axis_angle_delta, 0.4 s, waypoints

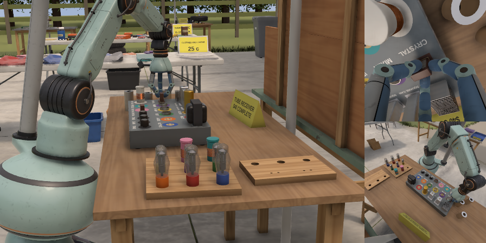R 437 306 95, -3 -3 -100, 99 12 -3, 13, tips 0 -14 145, 12 7 144, -13 7 145. Base. Camera -421 -1279 459, 50 83 -26, 85 -52 -2

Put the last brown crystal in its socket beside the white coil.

gripper: 2.0; thumb: 0.0 -0.5 0.1; index: 0.3 0.2 0.0; middle: -0.3 0.2 0.0
base: 0.0 0.0 0.0
